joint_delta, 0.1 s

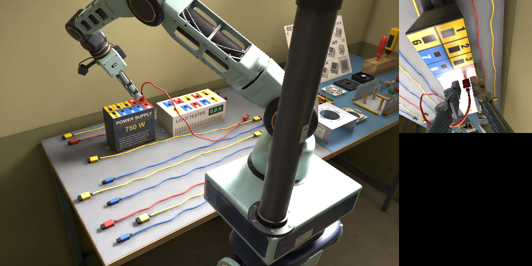R joints -40 53 -29 72 -6 69 112, 599 103 182, 2 -50 -86, 100 0 2, 23. Torso joints 440. Base. Camera -370 523 717, 67 -49 -55, -56 -82 4

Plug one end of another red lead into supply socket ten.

R499473514500521512494507 B500500500
